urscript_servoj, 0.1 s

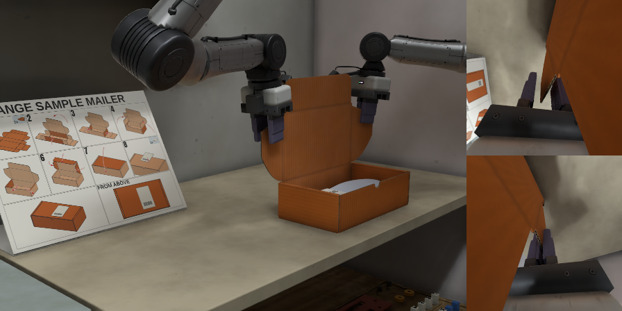R joints 7 37 -40 117 38 -91 -41, 339 -195 989, 0 12 -99, 100 -3 0, 3. L joints 13 43 -62 127 31 -86 -4, 262 149 988, 4 -12 -99, -95 -31 0, 28. Torso joints 597. Base. Camera -761 857 1193, 84 -51 -20, -52 -85 -1
servoj([0.1287, 0.6457, -0.6903, 2.0464, 0.6597, -1.5922, -0.7166]) # right
rq_move(248) # right
servoj([0.2243, 0.7423, -1.0887, 2.2168, 0.5358, -1.4979, -0.0618]) # left
rq_move(179) # left
set_torso([0.597])
set_base([0.000, 0.000, 0.0000])

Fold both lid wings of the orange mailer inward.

servoj([0.0245, 0.5951, -0.6100, 2.1034, 0.5515, -1.6201, -0.4106]) # right
rq_move(255) # right
servoj([0.1329, 0.7053, -1.0339, 2.2446, 0.4379, -1.5434, 0.1914]) # left
rq_move(254) # left
set_base([0.000, 0.000, 0.0002])
